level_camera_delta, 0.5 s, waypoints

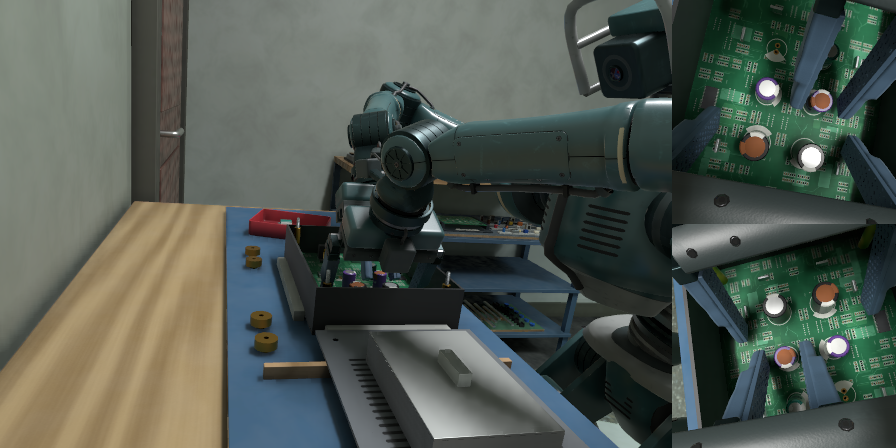R 84 223 649, 12 86 -50, -98 1 -22, 29. L 69 233 605, -10 89 44, 98 0 22, 110. Base. Camera 272, 2 24 97, 100 -10 0

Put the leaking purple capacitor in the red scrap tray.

R499507500500500500471 L501515500499500499501 B500500500
